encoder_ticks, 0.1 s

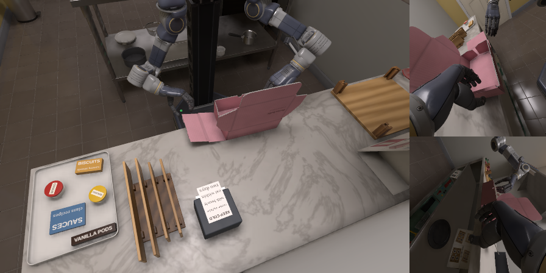R joints 87 31 -55 109 88 -95 -95, 415 -270 830, 59 18 -79, 1 97 23, 44, tips 15 17 124, 21 76 125, 4 76 125, -12 76 122, -28 78 109. L joints 36 77 -61 82 97 -84 -35, 512 90 919, 0 -5 -100, -20 98 -5, 35, tips 15 -22 125, 21 -72 126, 4 -72 125, -13 -73 121, -28 -74 109. Torso joints 440. Base. Camera 1029 -406 1567, -52 20 -83, 33 94 3
3034,2395,1427,3285,3046,964,965,44,15,17,124,21,76,125,4,76,125,-12,76,122,-28,78,109,2460,2928,1351,2980,3149,1092,1647,35,15,-22,125,21,-72,126,4,-72,125,-13,-73,121,-28,-74,109,440,0,0,2048

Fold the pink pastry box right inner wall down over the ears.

3034,2395,1427,3285,3046,964,965,44,15,17,124,21,76,125,4,77,125,-12,76,122,-28,79,109,2509,2895,1353,3052,3088,1157,1784,35,15,-22,125,21,-72,126,4,-71,125,-12,-72,121,-27,-74,109,440,0,0,2048
